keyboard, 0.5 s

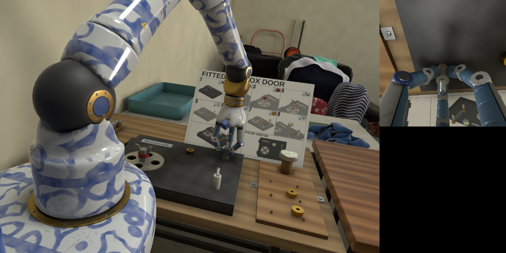R 149 360 770, 0 100 0, -64 0 77, 14, tips 0 -14 146, 12 7 146, -14 8 146. Camera 414, 3 35 93, 100 -9 0

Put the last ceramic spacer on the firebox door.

> z7 thumb 1 -9 3 index 11 6 5 middle -14 7 6
